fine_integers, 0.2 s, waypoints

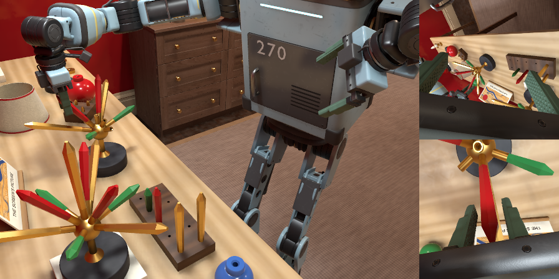R 527 -416 227, -6 1 -100, 26 97 0, 36. L 276 187 401, -14 -69 -71, 64 48 -59, 110. Base. Camera 921 436 697, -64 -54 -55, -66 75 2
52708,-41597,22685,-3993,-30586,-69,3575,27631,18718,40086,10370,25830,-11199,11000,0,0,0

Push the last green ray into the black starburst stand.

52355,-41468,26339,-3858,-30710,-54,3575,27657,18663,40103,10404,25840,-11092,11000,15,18,8
